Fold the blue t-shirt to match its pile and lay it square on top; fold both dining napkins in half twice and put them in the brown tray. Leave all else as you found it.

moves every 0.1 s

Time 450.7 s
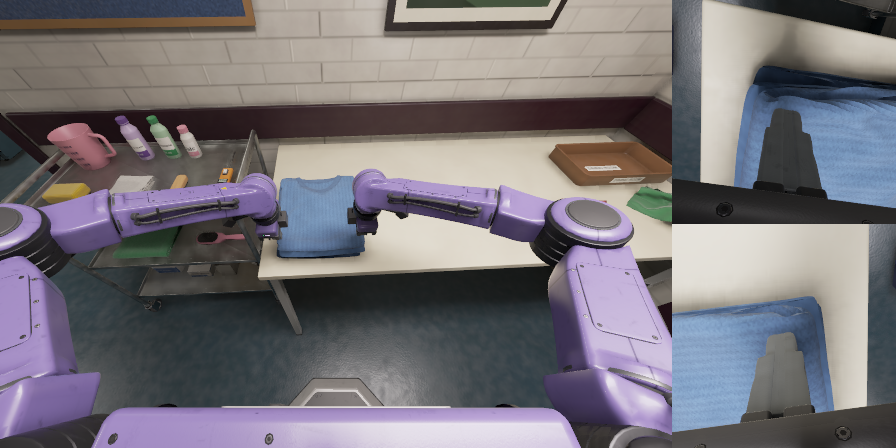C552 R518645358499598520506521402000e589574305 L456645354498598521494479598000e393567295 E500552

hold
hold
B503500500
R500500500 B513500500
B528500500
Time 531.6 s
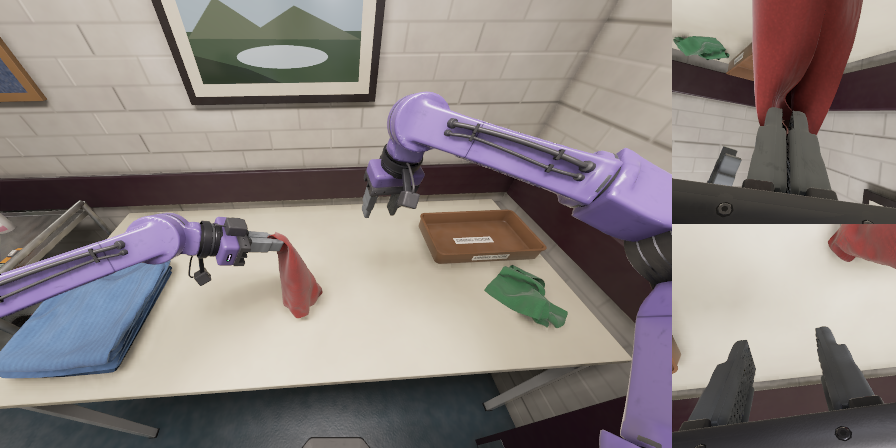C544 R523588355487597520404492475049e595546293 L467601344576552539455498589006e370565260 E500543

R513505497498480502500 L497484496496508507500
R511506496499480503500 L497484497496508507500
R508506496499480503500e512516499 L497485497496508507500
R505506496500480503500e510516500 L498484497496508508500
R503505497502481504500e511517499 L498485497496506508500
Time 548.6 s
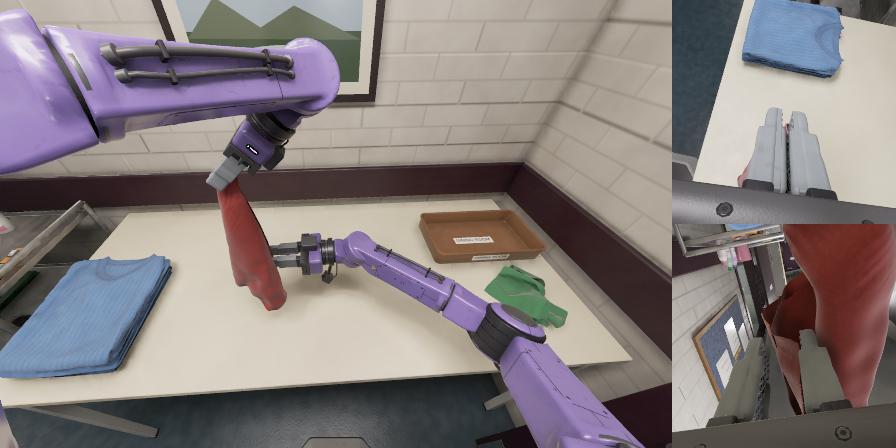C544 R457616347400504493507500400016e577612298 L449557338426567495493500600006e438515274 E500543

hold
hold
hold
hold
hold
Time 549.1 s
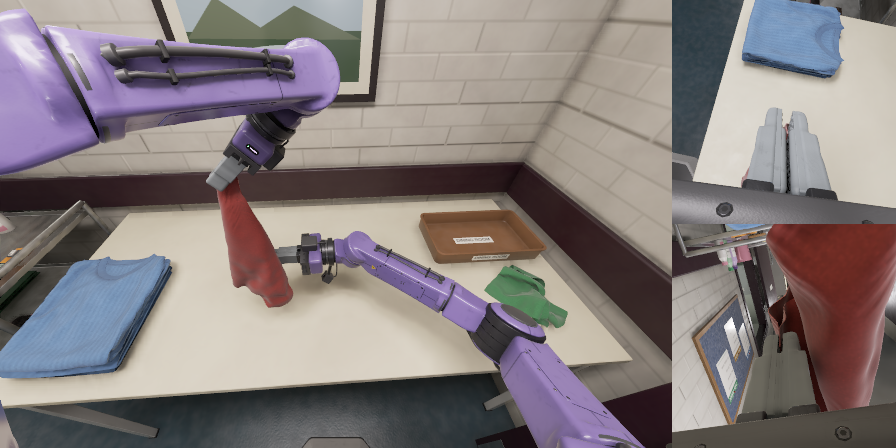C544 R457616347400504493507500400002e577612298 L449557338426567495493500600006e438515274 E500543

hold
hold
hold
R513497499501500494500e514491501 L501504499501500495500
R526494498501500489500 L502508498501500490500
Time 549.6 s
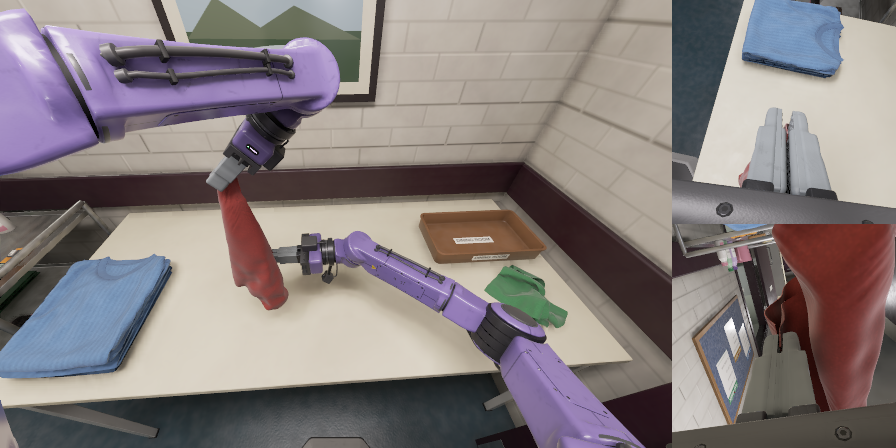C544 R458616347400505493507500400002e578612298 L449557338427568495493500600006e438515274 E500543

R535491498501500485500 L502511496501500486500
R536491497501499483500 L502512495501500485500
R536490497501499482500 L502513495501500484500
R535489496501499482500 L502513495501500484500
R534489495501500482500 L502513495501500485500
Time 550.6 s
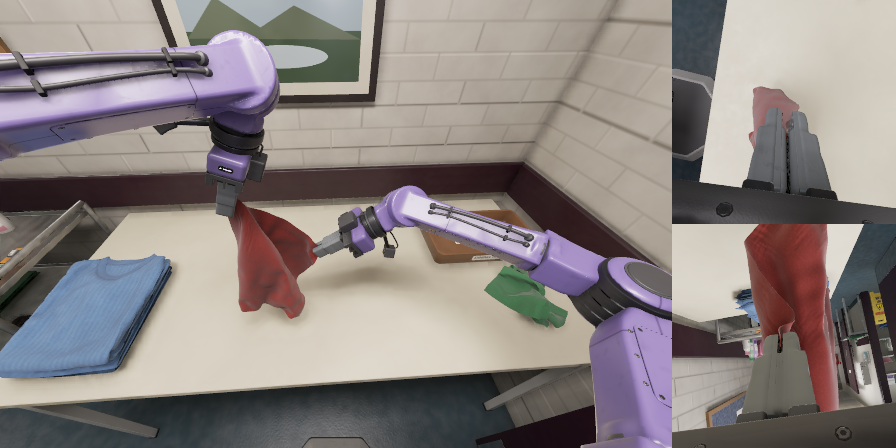C544 R489606342418558495507500400002e602576296 L451569333463593498494500600006e412520275 E500543

R528486489501500480500 L502515493500500488500e474512499
R528487489501500480500 L502515492501500488500e474514498
R527486489501499480500 L502514492501500488500
R525486489501499479500 L501514492501499489500
R523485489501499479500 L501514492500499489500
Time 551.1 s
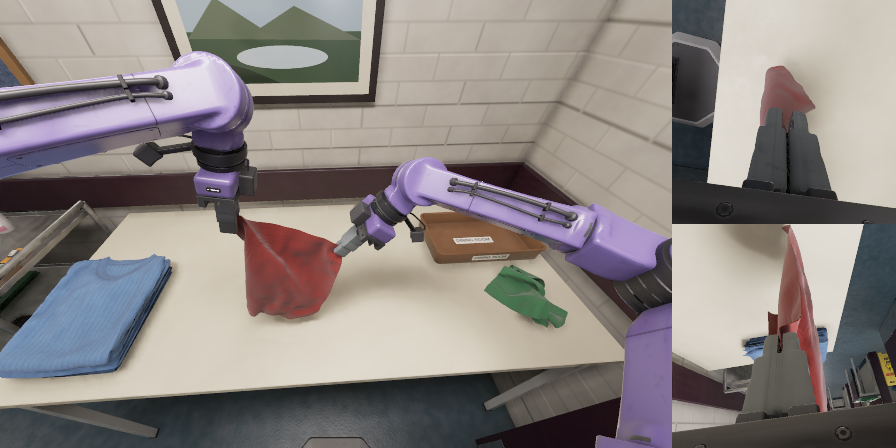C544 R502600337440580496507500400002e604561293 L452577330481598499493500600006e400527274 E500543

R521485489501500480500 L502514492500500490500
R521485488501500480500 L502515492501500490500
R520486488501500480500e490474496 L502515492501500491500
R519485488501499480500e488475496 L502514492501500490500
R518485488501499480500e486474496 L502514492500500490500
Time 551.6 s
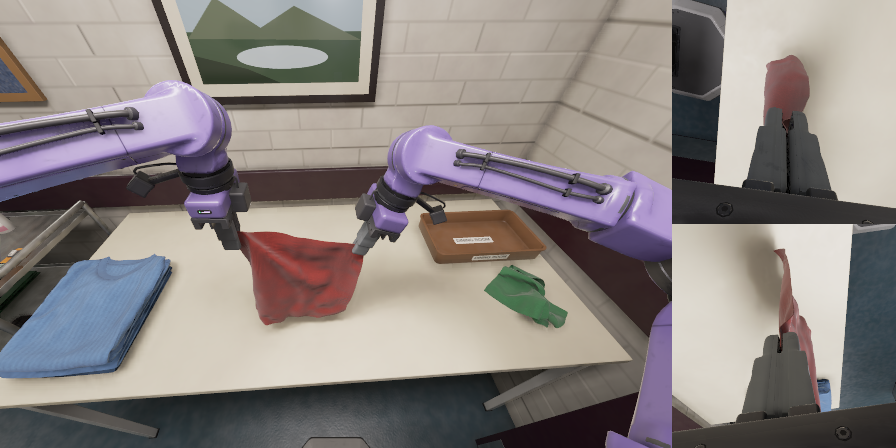C544 R511593332467595498507500400002e601549290 L452583326497600500493500600006e391533271 E500543

R516485488501500480500e484472495 L501514492500500490500
R514486488501500481500e484473495 L501513492500500491500
R510490492501500486500e488482496 L501509494501500494500
hold
hold
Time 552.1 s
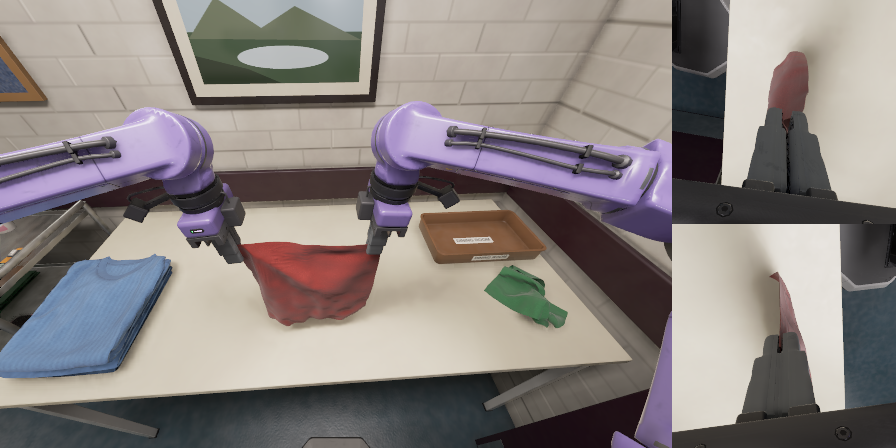C544 R517588328491600500507500400002e596539288 L453588323509600501493500600006e385540269 E500543

hold
hold
hold
hold
hold
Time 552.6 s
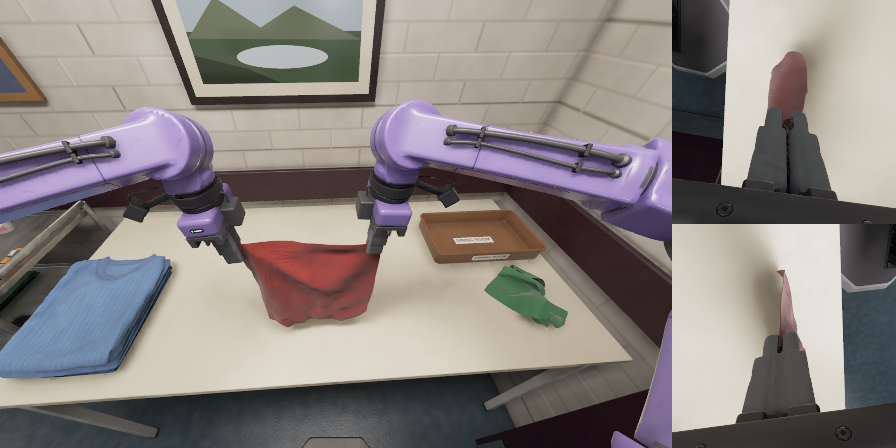C544 R517588328491600499507500400002e595539288 L453588323509600501493500600006e384540269 E500543

hold
hold
hold
hold
hold
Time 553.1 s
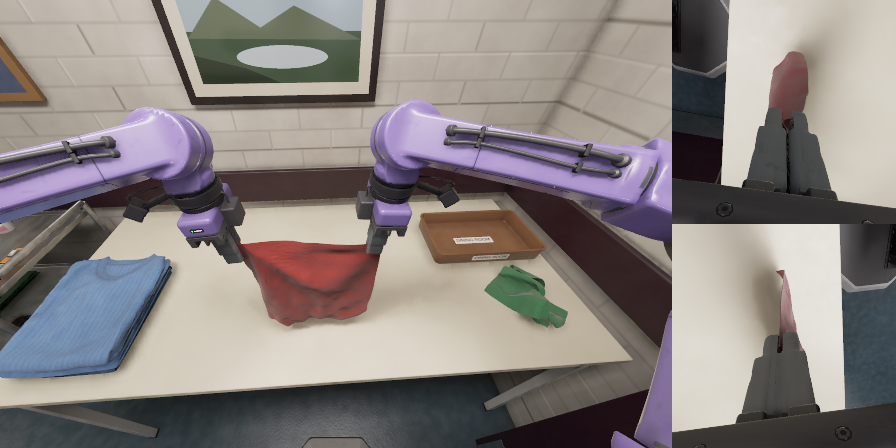C544 R517588328491600499507500400002e595539288 L453588323509600501493500600006e384540269 E500543

hold
hold
hold
hold
hold
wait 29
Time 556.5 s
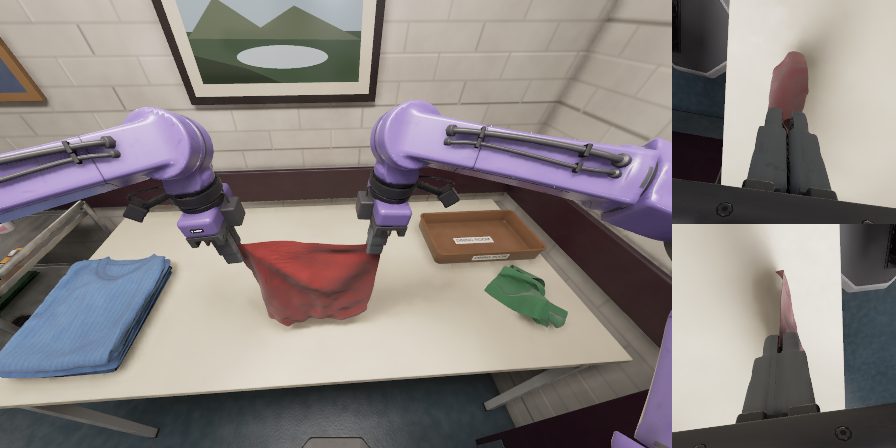C544 R517588328491600499507500400002e595539288 L453588323509600501493500600006e384540269 E500543

L498500500499500506500
L496500500499500513500
L495500500499500518500
L495500500499500519500
L494500499499500518500e523483509
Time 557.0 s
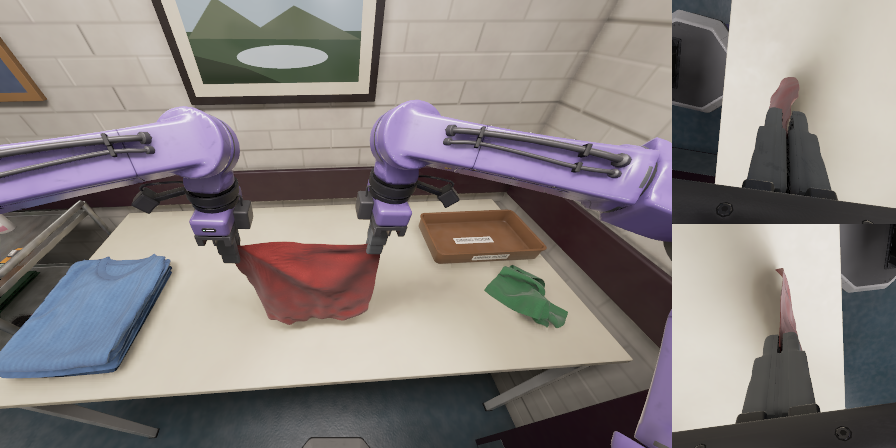C544 R517588328492600499507500400002e595539288 L451588323490599499493500600006e391533271 E500543

L494500499499500517500
L496501499499500511500
L498500500
L499500500500500501500
hold
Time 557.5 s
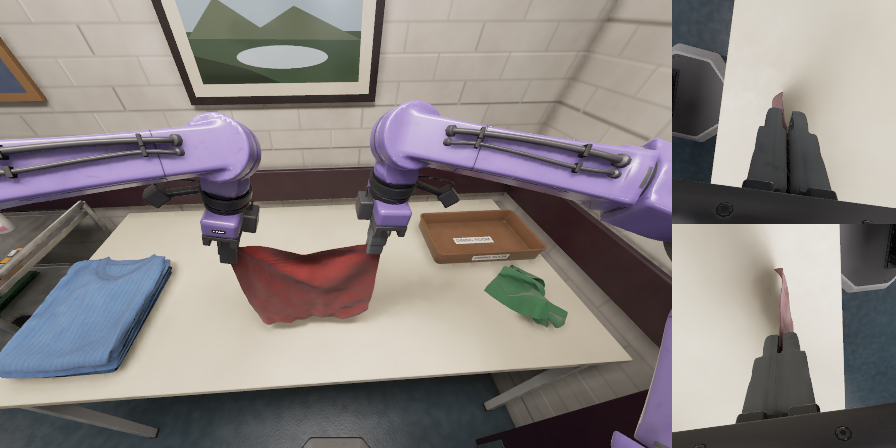C544 R517588328491600499507500400002e595539288 L450588323474597498493500600006e397529273 E500543

hold
hold
hold
hold
hold
hold
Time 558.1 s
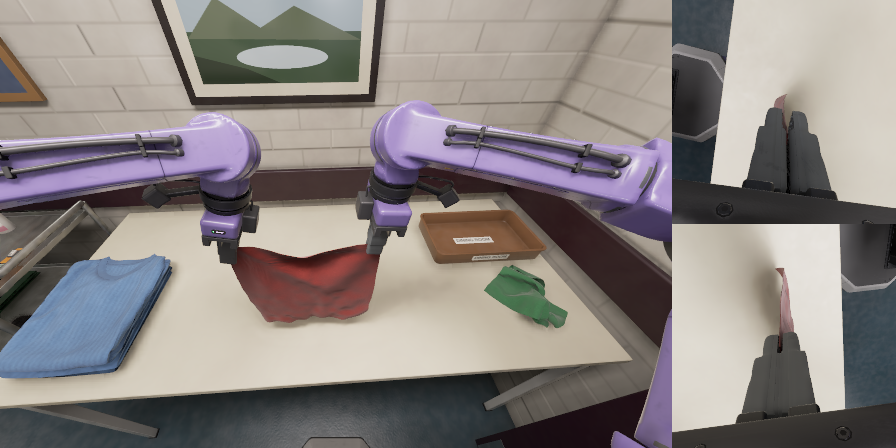C544 R517588328491600499507500400002e595539288 L450589323474597498493500600006e397529273 E500543

hold
hold
hold
R502509490500500499500 L501509490500500497500
R504519482500500498500 L502518482500500494500
R504528482500500497500 L501527482500500493500
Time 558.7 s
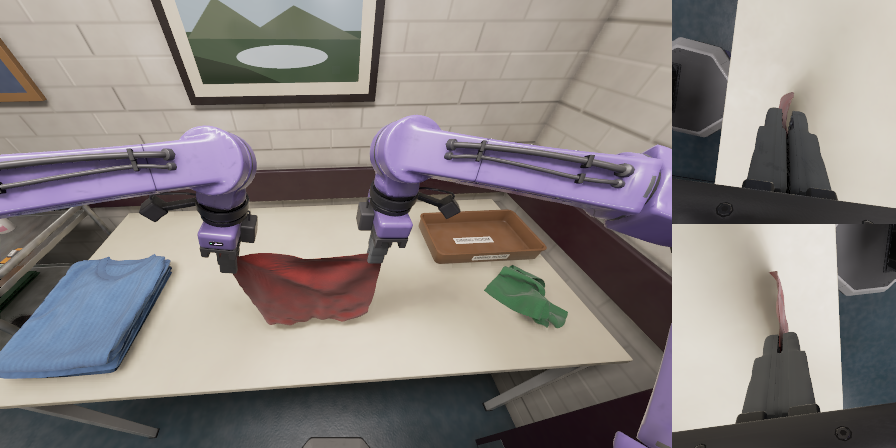C544 R518592324493600500507500400002e597540287 L450593319479598499493500600006e394531272 E500543

R502532491 L500531492500500494500
R500533505 L499533506e491519510
R499532517501500500500 L499532517501500498500e497517515
R499528526502500500500e494517514 L499527526502500500500e502514517
R499523530503500500500e493516514 L499523529503500500500e505511517
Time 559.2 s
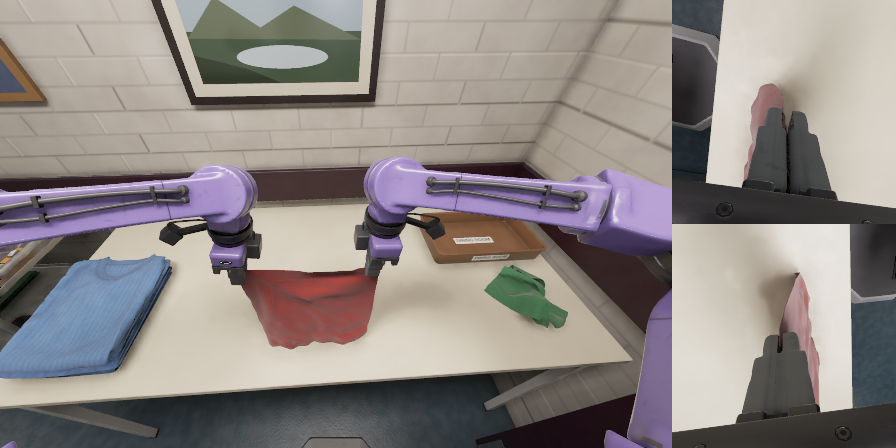C544 R518607328495600500507501400002e596545291 L450607324483598499493499600006e391538276 E500543

R498519532503500500500e491515513 L498519531504500500500e507511517
R498516533503500500500e490512512 L498516533504501500500e507510516
R497516534503500500500e489512512 L497515535504501500500e508511516
R497516535504500500500e489512511 L497516535503500500500e509511516
R498517534504500501500e489513511 L497517534503500500500e509512516
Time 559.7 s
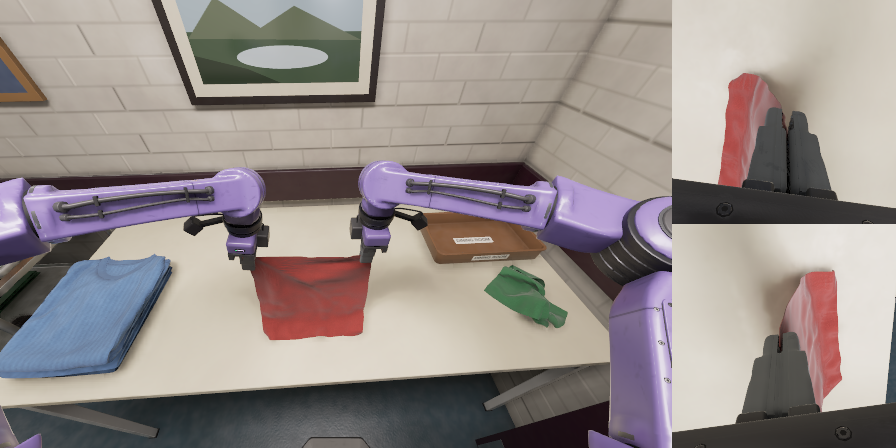C544 R517614343495600504507505400002e591551297 L449614338483598504493495600006e394543284 E500543

R498519532504500501500e489514510 L498519532504500501500e510512516
R498520530e489515510 L498520531
R498522530503500500500e487517511 L498522530503500500500
R498523530503500500500 L498523530503500500500
R498525529503500500500 L498524529503500500500
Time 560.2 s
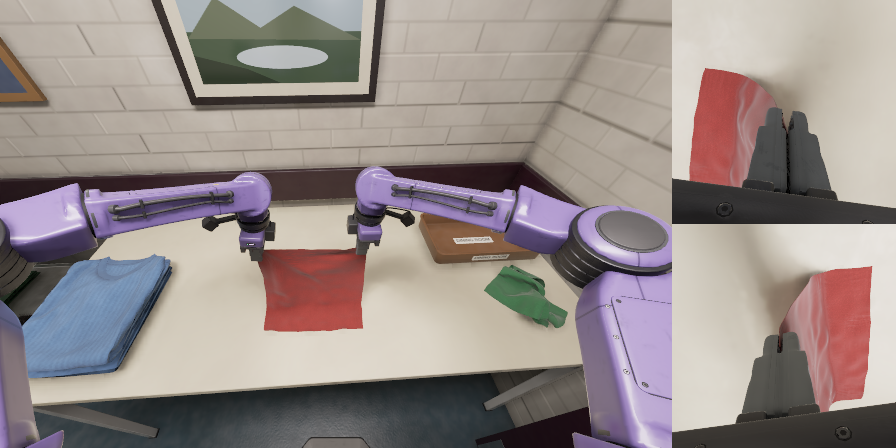C544 R516624357494599508507509401002e585559302 L448624352482598507493491599006e399549292 E500543

R498525528503500500500 L498525528503500500500
R498525527503500501500 L498525527503500500500
R498526526503500501500 L498526527504500500500
R498525524503500500500 L499525525e510519512
R499517516 L499517517
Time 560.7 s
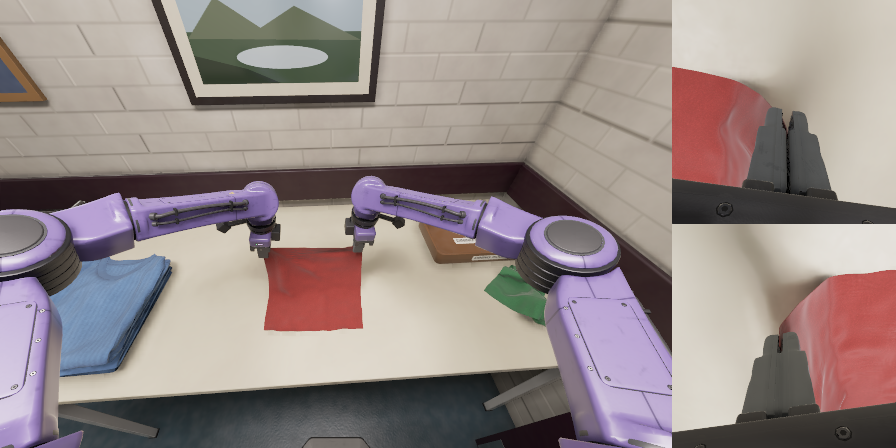C544 R515637370494599512507512401002e578566306 L447637366482598511493487599006e405557298 E500543

R499508508502500500500
hold
L501499499501500500500
hold
L500500500
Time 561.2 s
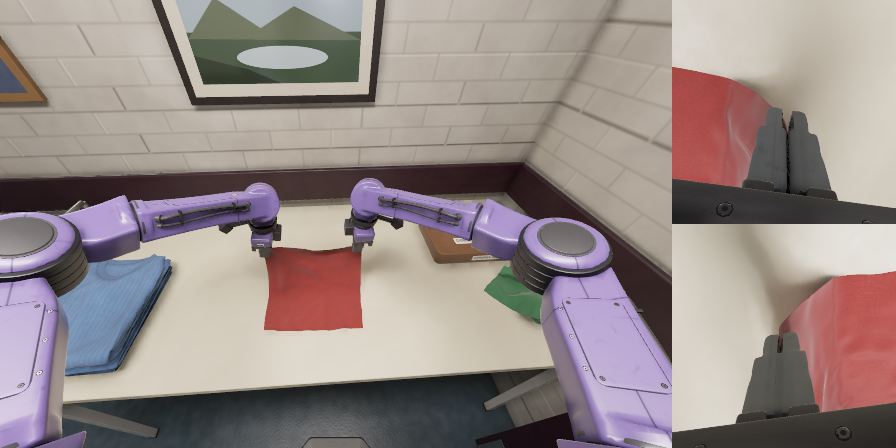C544 R515638371494599514507514401002e577568307 L447638367482598513493486599006e405559299 E500543

hold
R500499500
hold
R500498500
L499499500
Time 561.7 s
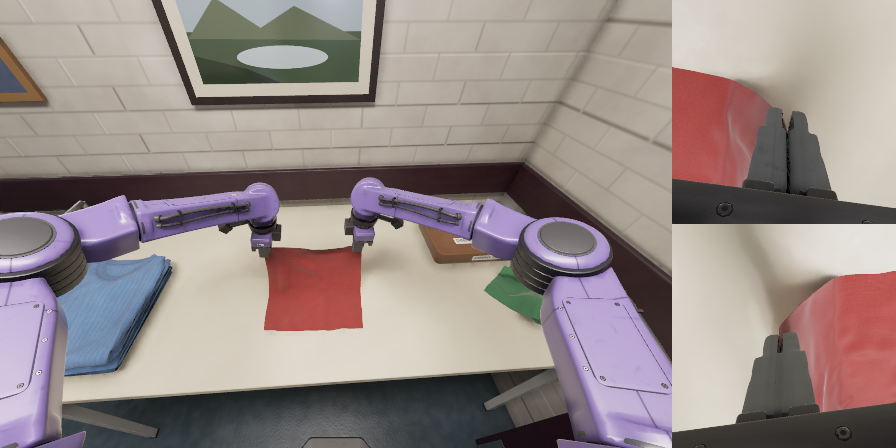C544 R515638371494599513507514401002e577567307 L447638367482598513493486599006e405558299 E500543

hold
hold
R500500500
hold
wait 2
R501504489506500500500e515499496 L500505492506500501500
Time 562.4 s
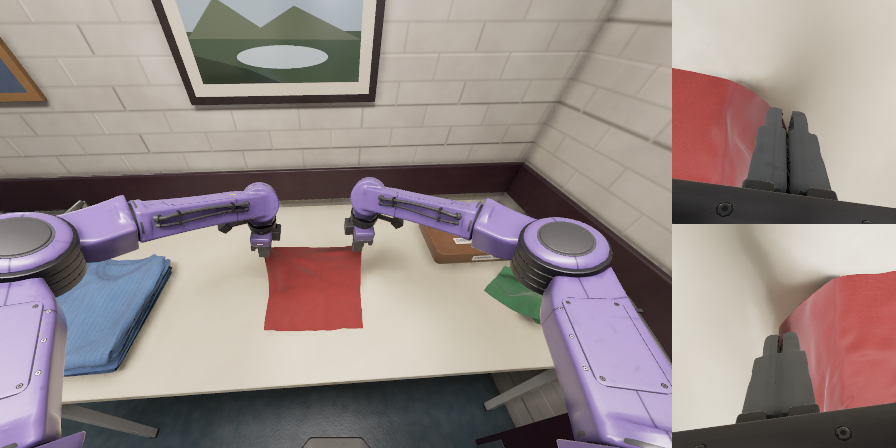C544 R515638371494599514507514401002e577567306 L447638367482597513493486599006e405558299 E500543

R501508478512500501500e527496492 L501510483511500501500
R502512470516500501500e532493489 L501515476515500501500
R502512469516500501500e528494489 L501515475516500501500
R501517470516500501500 L501517476517500501500
R501519473516500501500 L501519478517500501500
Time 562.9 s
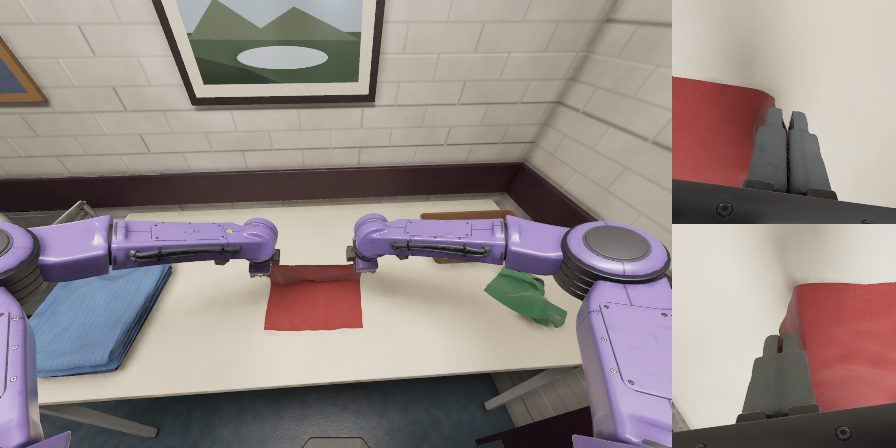C544 R515643360493593535506536407002e589565303 L447644358480592534493464593006e397557294 E500543

R501521475516500501500 L502521478517500501500
R501521475517500501500 L502521478517500501500e495509499
R501521475517500501500e509516498 L502520478517501501500e496514501
R501521475517499502500 L501520478516501502500e497517503
R501520476517500502500 L501520477516500501500
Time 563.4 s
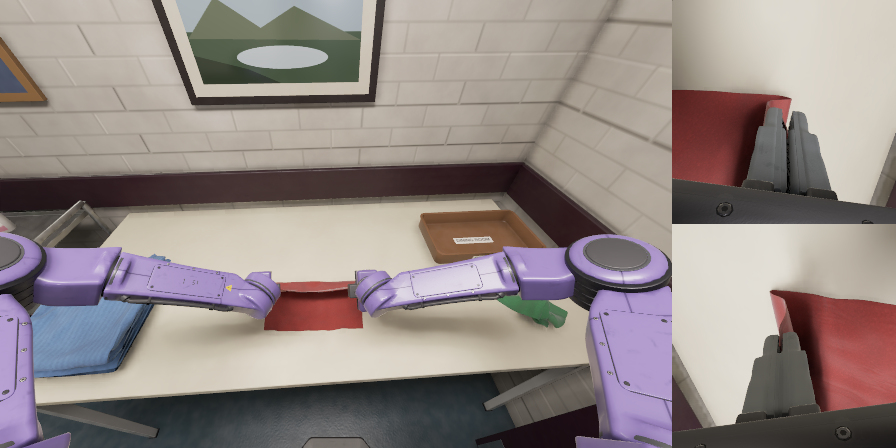C544 R516654347491579560506561421002e594570301 L447654346478578559495439579006e395561293 E500543

R501520475516500501500 L501519477516500501500
R500519474516500501500 L501519476516500501500
R500519473516500501500 L501518475516500501500
R501519472516500501500 L502518474516500501500
R502517474515500501500 L502517476515500501500
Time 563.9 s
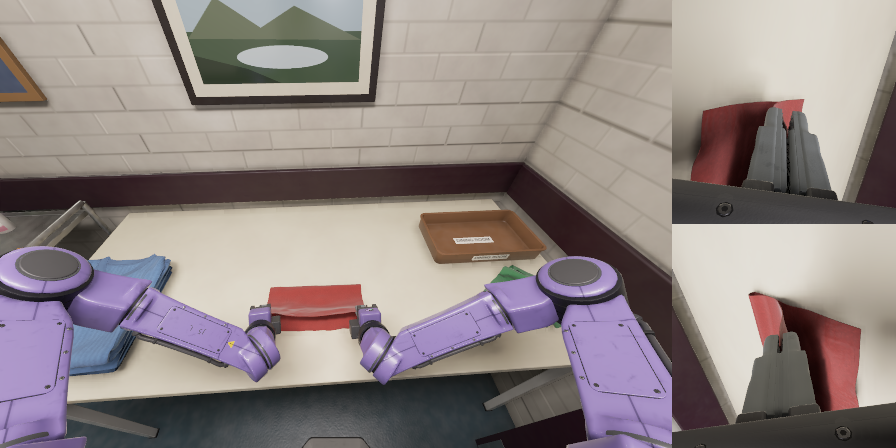C544 R517663335490561578504579439002e593583301 L448663335478560577496421561006e398572297 E500543

R501511482510500501500 L502512484510500501500
hold
hold
L499500500
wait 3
R501501500
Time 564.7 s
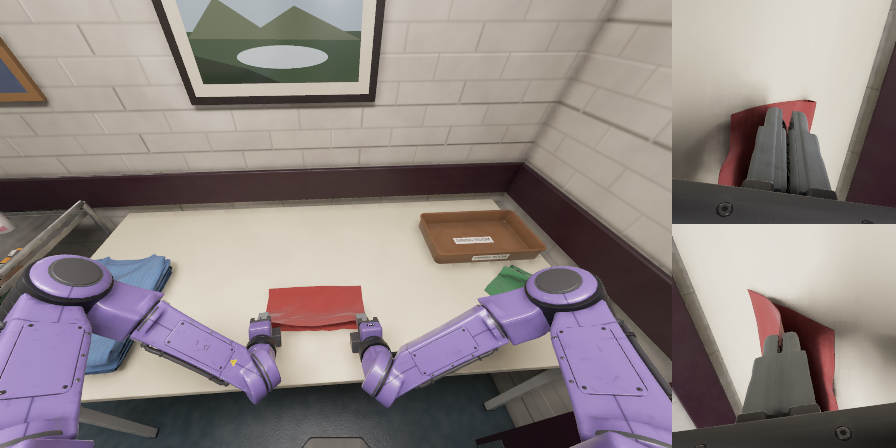C544 R517665331489556582504583444002e592589301 L448665332477555580497417556006e400578298 E500543

hold
hold
hold
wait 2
R500500500500500500524 L500500500500500500520
hold
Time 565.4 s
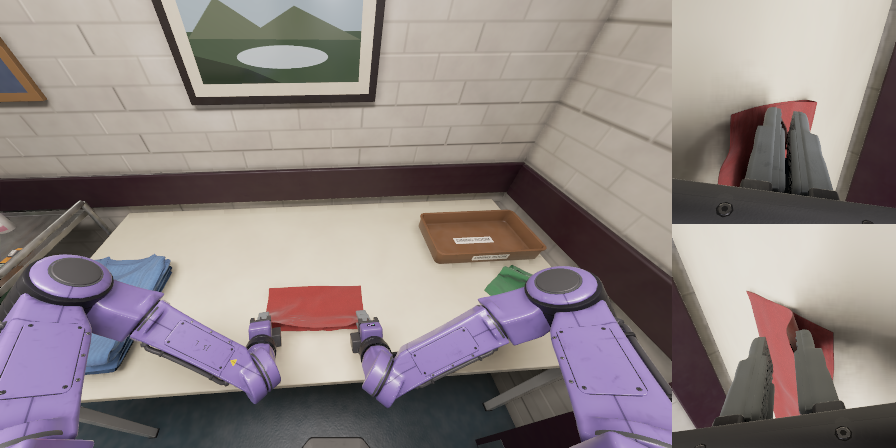C544 R517665331489556582504583444026e592589301 L448665332477555580497417556022e400578298 E500543

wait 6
L501500500
hold
hold
hold
R500497495499500500500e505501498 L500497494499500499500
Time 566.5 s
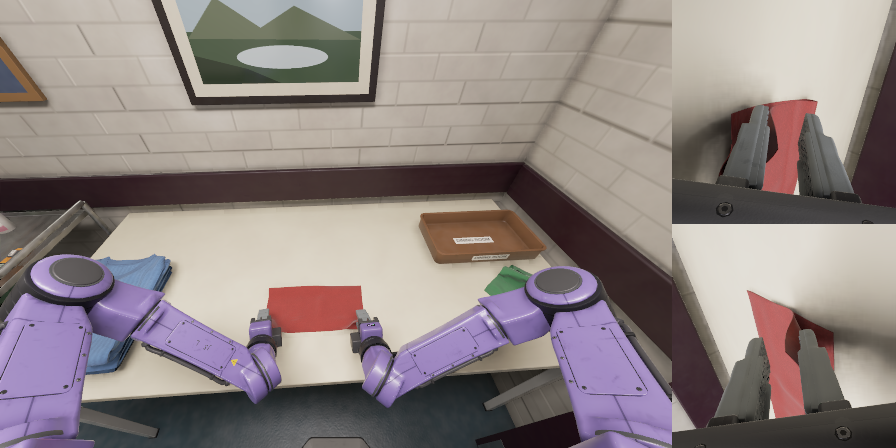C544 R517665331489556582504583444026e592589301 L449665332477555580497417556026e400578299 E500543

R501494489497500500500 L501494489497500499500
R501490483494500500500 L501490483494500499500
R501487481492500500500 L501488481492500500500
R501484483490500499500 L500485481490500500500e485486490
R501483485488500499500 L498483483487499500500e482482487
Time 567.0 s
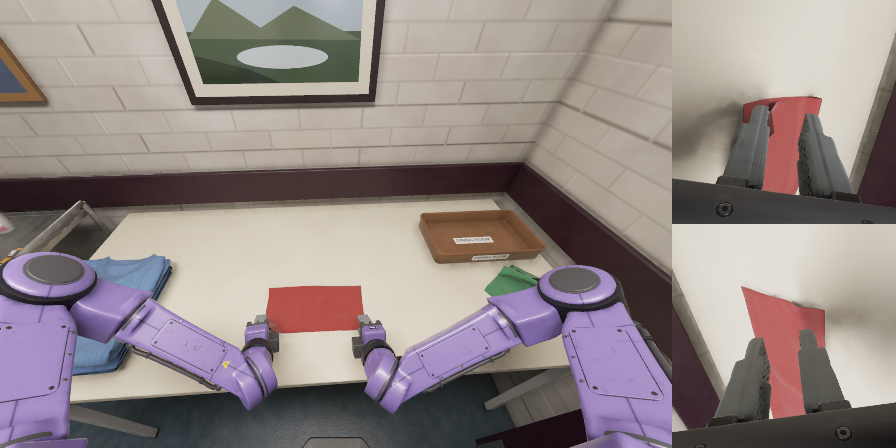C544 R517660325489564576504577436026e595586300 L449661325478563574496423564026e396574296 E500543

R500481489485500499500 L496480487485499499500e481476483
R500479492483500499500 L495478491484500499500
R499477495483500498500 L494477493483500499500
R499477497484500499500e508477494 L494477495484500499500
R498484497489500499500 L496483498489500499500
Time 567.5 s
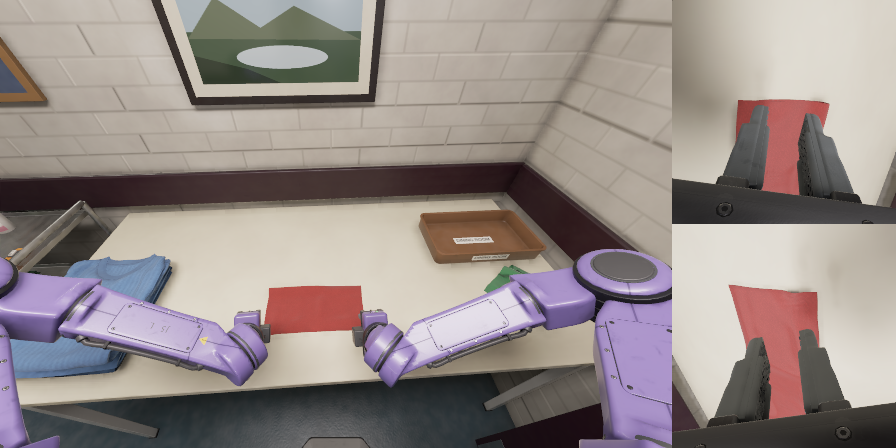C544 R517652321491579560506561421026e599574298 L447652321478578558495440579026e387563287 E500543

hold
R500498500 L500498500
hold
L500500500500500500500
L500500500
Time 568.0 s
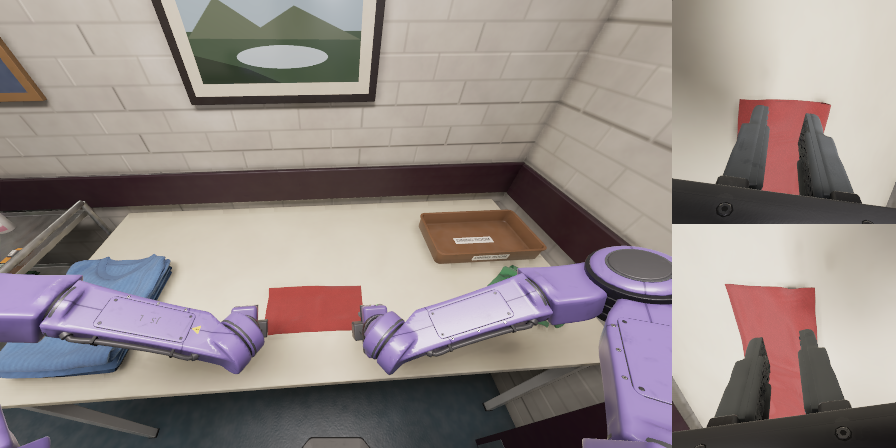C544 R517649321491584554506555416026e600572297 L446649320479582552495445584026e385561284 E500543

hold
R499500500499501501540 L499499501500500499514
R495499503498506503540 L497496503498501495500
R490498507496512505540 L494492505496502490500
R486497508495516507526 L492490506495503486500
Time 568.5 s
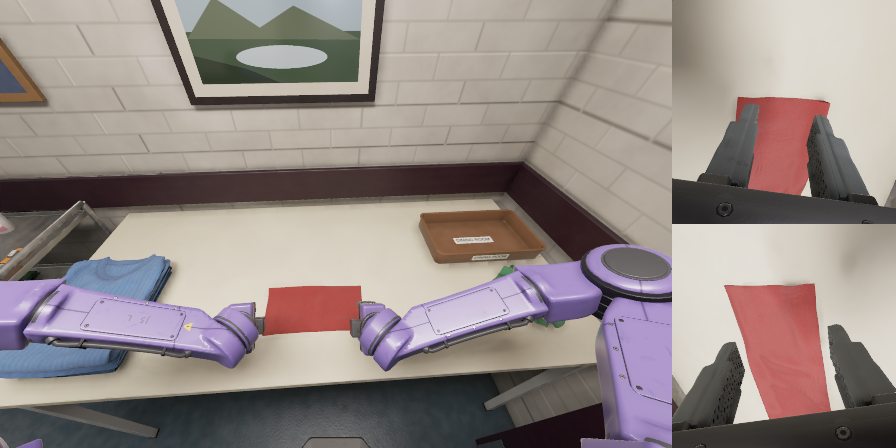C544 R516648321492584553501553415067e598572298 L445648321482584551493447584040e380562279 E500543

R484496509494518507500 L491489505495503485500
R485497509494518507500 L491488504495503485500
R486498510495518507500e486503508 L493487505496503485500
R487499509495517508500 L493488506496503485500
R487499509495517508500 L493488506495503485500
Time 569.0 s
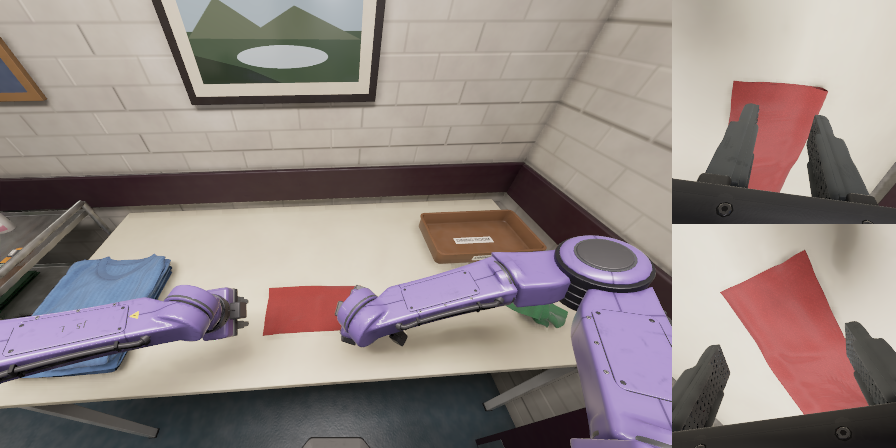C544 R509647326496588547471544415092e591573302 L442642323505589545486456589040e368570257 E500543

R486498509495517508500 L492488506495503485500
R486499509495517507500 L492487506495504485500
R486500509495517507500 L493488506496504485500
R486500509495517507500 L493488506496504486500
R487500509495518507500e486504505 L493488506495503486500
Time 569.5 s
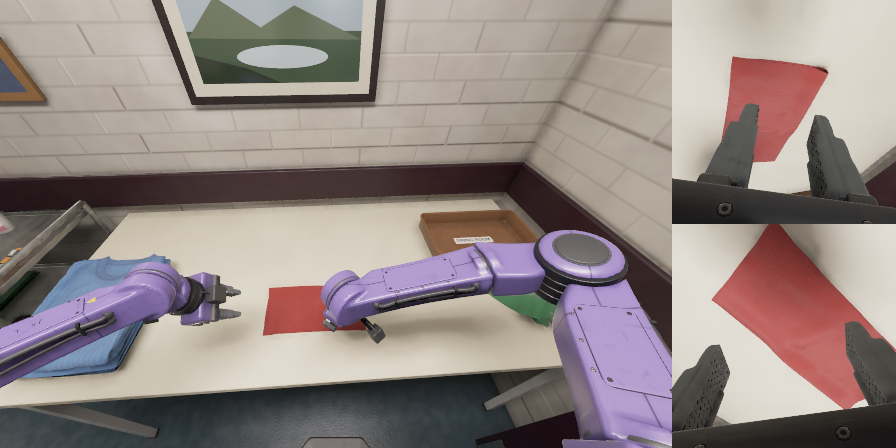C544 R502647330498592540442531425092e584572305 L438636326531588536481468593040e365578244 E500543

R486500510495518507500e486505505 L493488506495504485500e499507489
R485502510495518506500e483505505 L493487506495505484500
R484504510496518506500e481505505 L493489506496505484500
R483504511496518505500 L492487506496505484500e500503498
R483507511496518506500 L493488506496505485500
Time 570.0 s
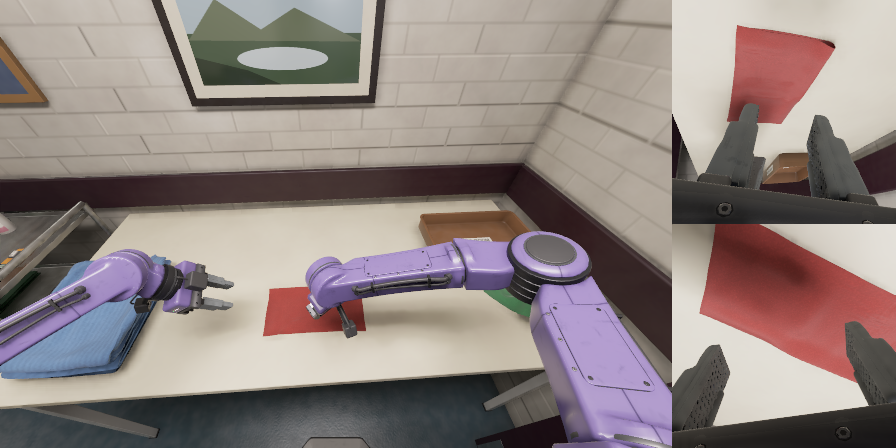C544 R496649334499594534421520442092e576575307 L435632329552581528482479596040e365581240 E500543

R483508511496518506500 L493487506495505485500
R483508510496518506500 L494486506495505484500
R484510510496518505500 L494487505495506484500
R485511509496519505500 L494487506496506484500
R487511508496519505500 L494487506496505484500
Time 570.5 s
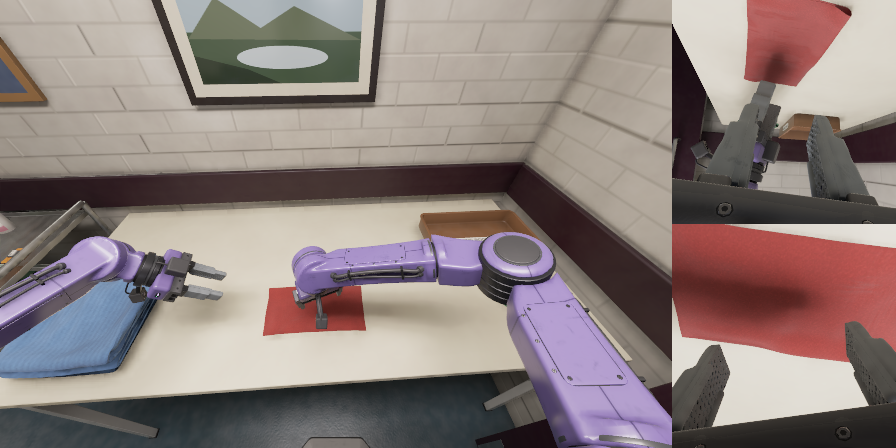C544 R488653340500596526405509469092e567577309 L431625332575565515487491599040e365578244 E500543

R490510508496518506500e487510501 L494488506496505484500
R493510506496517505500e492511500 L495488505496505484500e502491515
R495511505497515505500 L495488505496505484500
R496511503498510503500 L496487505498503482500
R498513502 L495489504500501481500
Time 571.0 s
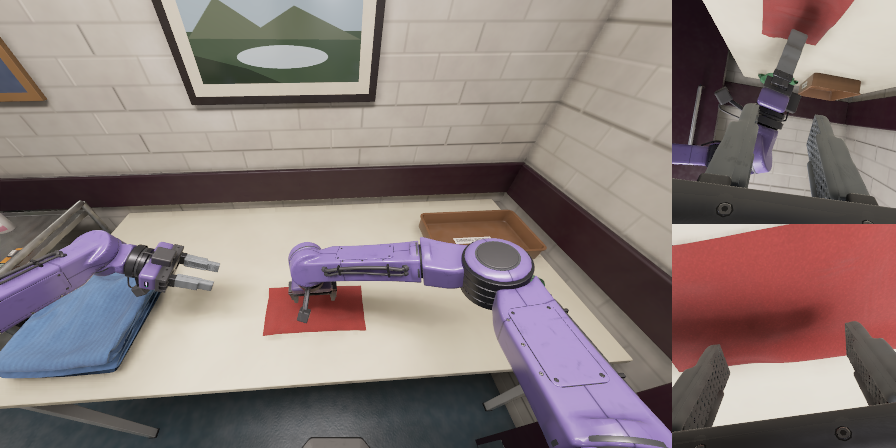C544 R484658342499598521400500495092e562581309 L429619334590544506493500600040e366574251 E500543

R499513502 L495489503501500480500
R499513502 L495489503501500480500
R500514501 L496489504501500480500
R500514501 L497490504501500481500
R500510500 L498493503501500487500
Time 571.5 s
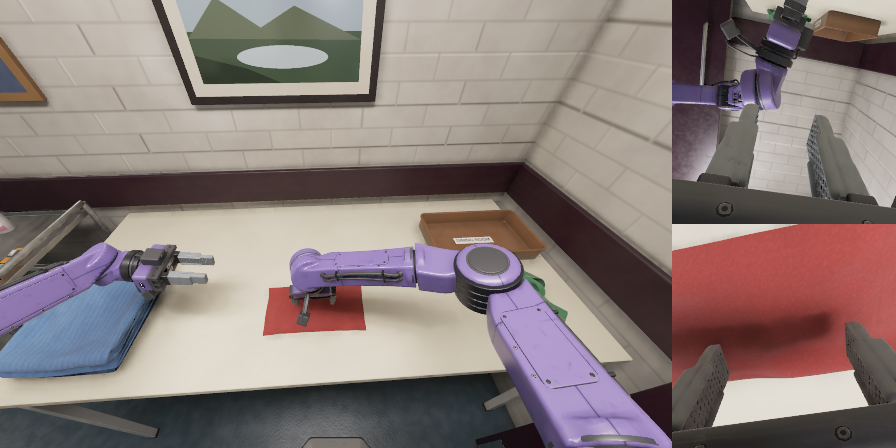C544 R484664343499598521400500495092e560584309 L426614336599514506494500600040e368574255 E500543

R500505500
hold
hold
hold
R500507500e500508499
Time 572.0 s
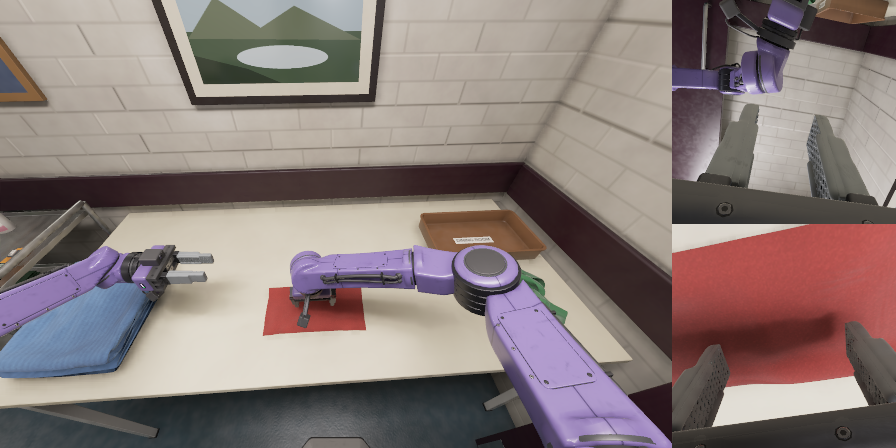C544 R483665343499598521400500495092e560585309 L426613336599508506494500600040e368574257 E500543

R500514500
R500516500
R500512500
R500509500
R500509500
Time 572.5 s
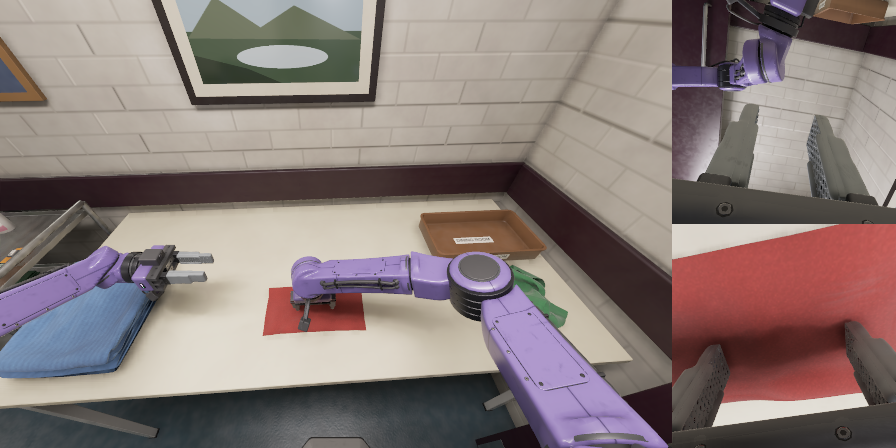C544 R483671343499598521400500495092e559588308 L426613336599508506494500600040e368574256 E500543

hold
hold
R501502500
hold
hold
R501502500500500500497
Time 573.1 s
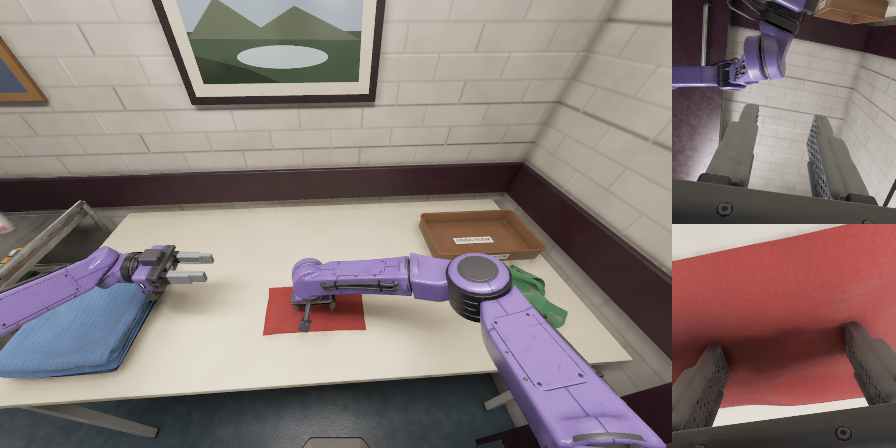C544 R483672344499598521400500495092e559589308 L426613336599508506494500600040e368574257 E500543

hold
R500502500500500500497
hold
R500502500500500500497
hold
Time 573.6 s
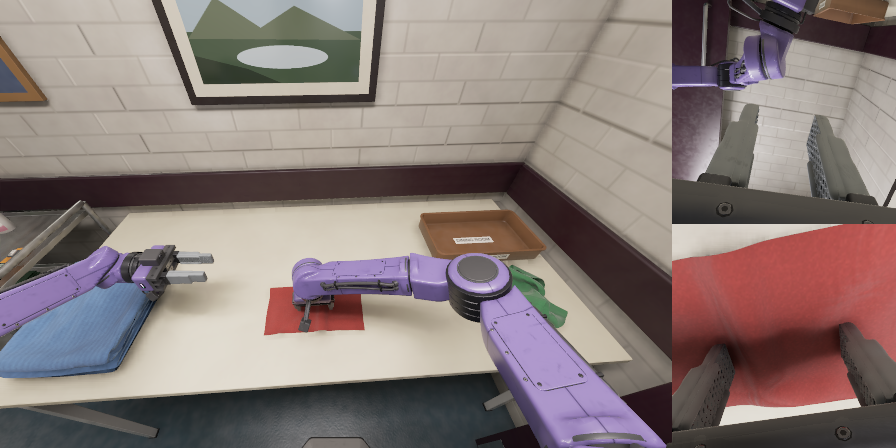C544 R483672344499598521400500495084e559589308 L426613336599509506494500600040e368574257 E500543

R501502500500500500497
hold
R500502500500500500497
hold
R500502499500500500497
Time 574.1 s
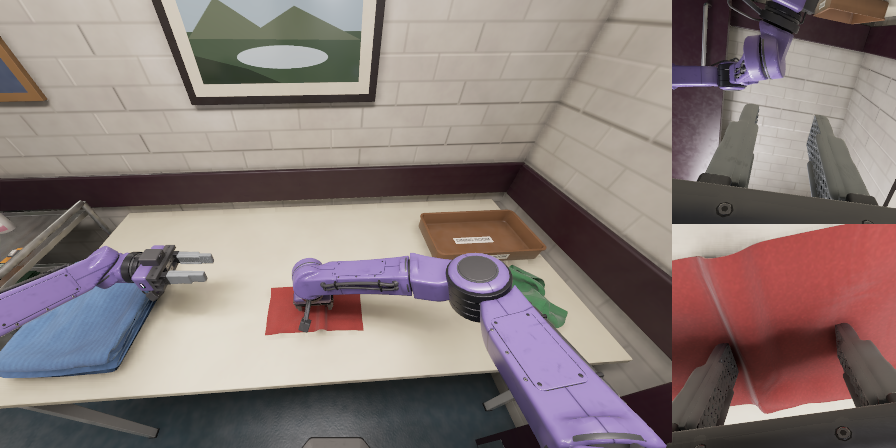C544 R483672344499598521400500495076e559589308 L426613336599509506494500600040e368574257 E500543

hold
R501502500499500500497
hold
R501502500500501500497
hold
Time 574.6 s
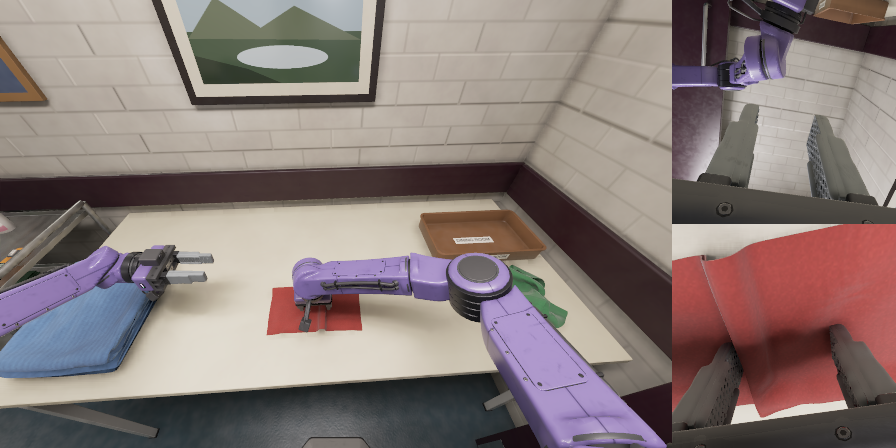C544 R484672344499598521400500495070e559589308 L426613336599508506494500600040e368574257 E500543

R500502500500500500497
hold
R500502500500500500497
hold
R500502500500500500497
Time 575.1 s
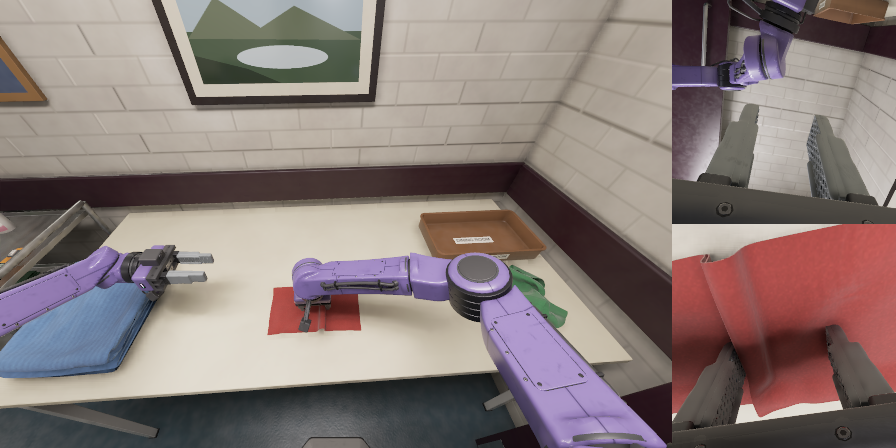C544 R483672344499598521400500495062e559589308 L426613336599509506494500600040e368574257 E500543

hold
R500502499500500500497
hold
R500502500500500500497
hold
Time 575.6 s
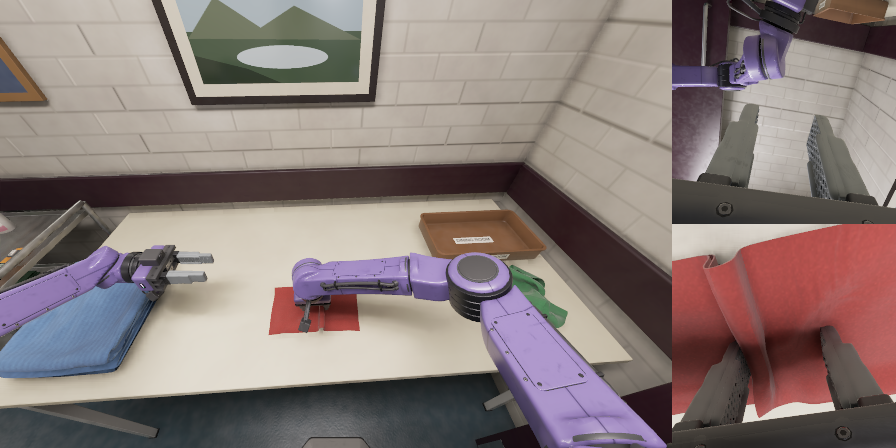C544 R483672344499598521400500495056e559589308 L426613336599508506494500600040e368574257 E500543

R500502500500500500497
hold
R501502500500500500497
hold
R501502500500500500497
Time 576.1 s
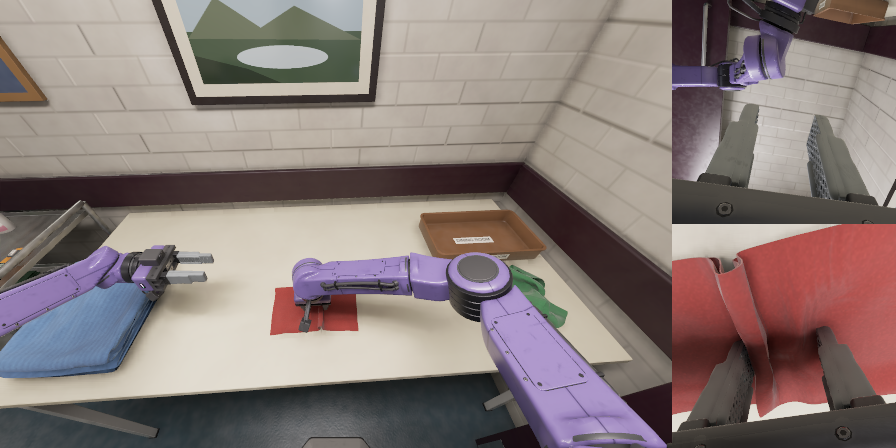C544 R483672344499598521400500495048e559589308 L426613336599508506494500600040e368574257 E500543

hold
R500502500500500500497
hold
R500502499499500500497
hold
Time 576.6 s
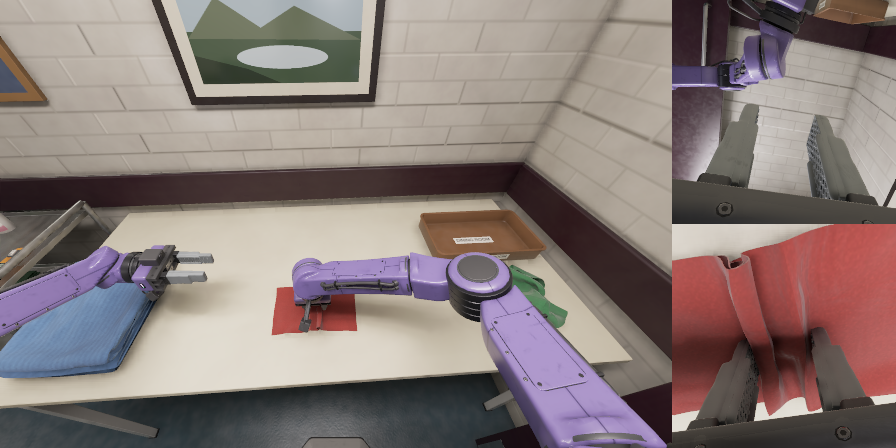C544 R483672344499598521400500495043e559589308 L426613336599509506494500600040e368574257 E500543

R500502500500500500497
hold
R500502500500500500497
hold
R500502500500500500497
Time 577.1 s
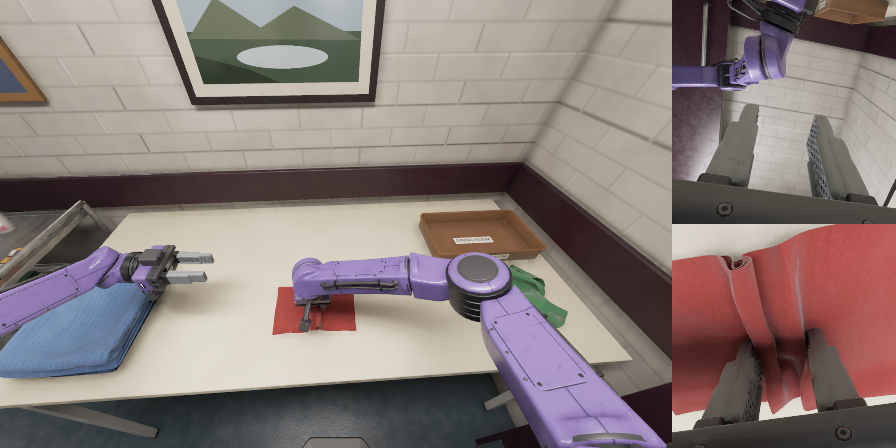C544 R483672344499598521400500495035e559589308 L426613336599509506494500600040e368574257 E500543

hold
R500502499500500500497
hold
R500502500500500500497
hold
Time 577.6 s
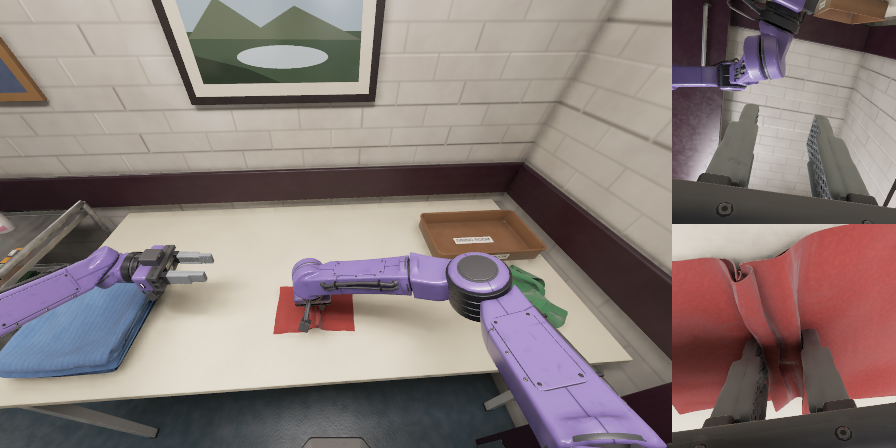C544 R483672343499598521400500495029e559588308 L426613336599509506494500600040e368574257 E500543

R501502500500500500497
Re502505499
R501502500500500500497
hold
R500502500500500500497
